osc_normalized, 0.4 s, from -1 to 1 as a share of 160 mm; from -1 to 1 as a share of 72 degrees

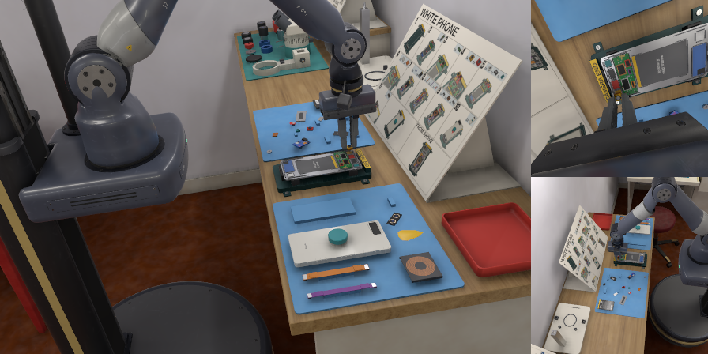R 534 37 51, 1 1 -100, -100 -1 -1, 11. Base. Camera 316 -914 593, 2 85 -53, 99 -10 -12

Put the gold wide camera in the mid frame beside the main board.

[-0.001, 0.001, -0.027, 0.000, 0.000, 0.000, 0.86, 0.000, 0.000, 0.000]
